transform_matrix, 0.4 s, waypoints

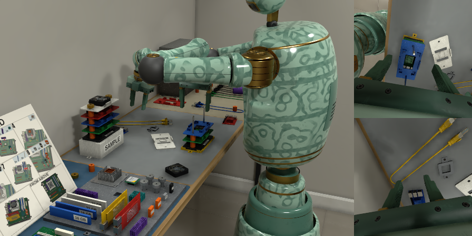R 641 -56 91, 15 0 -99, -99 7 -15, 47. L 331 84 171, 2 0 -100, 100 1 2, 88. Base. Camera -210 1570 698, 36 -87 -34, -92 -38 1
right matrix: -0.072 -0.986 0.152 0.641 -0.997 0.073 0.004 -0.056 -0.015 -0.152 -0.988 0.091; gripper: 0.047
left matrix: -0.008 1.000 0.016 0.331 1.000 0.008 0.002 0.084 0.001 0.016 -1.000 0.171; gripper: 0.088
base: 0.000 0.000 0.000

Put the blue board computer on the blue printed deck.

right matrix: -0.071 -0.985 0.155 0.641 -0.997 0.073 0.004 -0.056 -0.015 -0.154 -0.988 0.092
left matrix: -0.008 1.000 0.016 0.331 1.000 0.008 0.001 0.084 0.001 0.016 -1.000 0.171
base: 0.006 0.025 0.001
